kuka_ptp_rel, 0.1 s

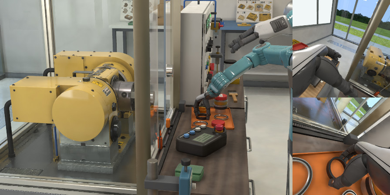R joints 79 77 -93 112 -143 75 -77, 468 -468 18, 0 -1 -100, 60 -80 1, 64, tips 15 7 125, 21 85 126, 4 86 125. L joints 114 81 -37 117 97 -94 95, 401 333 519, 44 -67 -60, -82 -57 4, 96, tips 15 12 123, 21 -106 124, 4 -106 125. Torso joints 255. Base. Camera 628 1638 750, 5 -96 -29, -100 -5 -1

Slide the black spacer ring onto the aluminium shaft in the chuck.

R: GRIP(45.1)
R: SET_thumb({thumb_x 1.5, thumb_y 22.1, thumb_z -7.9})
R: SET_index({index_x -0.4, index_y -14.6, index_z -3.9})
R: SET_middle({middle_x 0.0, middle_y -7.6, middle_z -2.5})
